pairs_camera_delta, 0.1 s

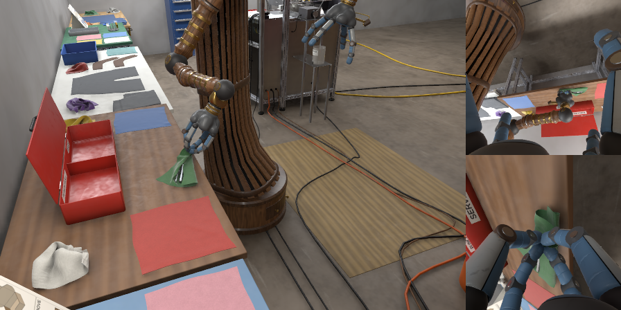R -178 -25 1429, -51 82 26, 74 57 -35, 7, tips 0 -15 175, 9 -3 173, -2 12 174, -11 1 173. L 385 -436 1419, -31 82 47, 70 54 -47, 195, tips 0 110 179, 146 0 157, 0 -110 179, -146 0 157. Base. Camera 1599, -3 -86 -51

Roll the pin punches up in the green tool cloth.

R: position x=+10 y=+7 z=+0 rotation rx=-2.5 ry=+1.7 rz=+2.7 grip=-7 thumb thumb_x=+0 thumb_y=+13 thumb_z=-8 index index_x=-15 index_y=+3 index_z=-10 middle middle_x=+2 middle_y=-18 middle_z=-11 ring ring_x=+17 ring_y=-1 ring_z=-10 | L: position x=+0 y=+0 z=+0 thumb thumb_x=+0 thumb_y=+0 thumb_z=+0 index index_x=+0 index_y=+0 index_z=+1 | base forward=+0 left=+0 turn_left=+0.0
